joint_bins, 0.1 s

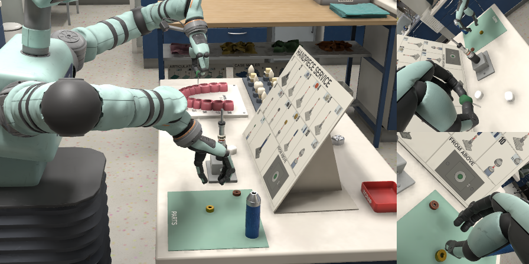R joints 112 89 -105 135 -140 68 -116, 461 -241 69, 1 2 -100, 100 0 1, 23, tips 13 22 104, 20 57 105, 5 58 105. L joints 85 71 -46 113 131 -84 18, 455 128 185, 0 0 -100, -34 94 0, 4, tips 15 -27 90, 16 -48 92, 5 -38 54. Torso joints 210. Base. Camera 367 -1280 642, 6 91 -40, 100 -6 0

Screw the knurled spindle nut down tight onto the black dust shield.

122 130 126 129 122 124 131 79 128 128 128 128 128 128 128 128 128 128 128 128 128 128 128 128 0 128 128 128 128 128 128 128 128 128 128 128 128 128
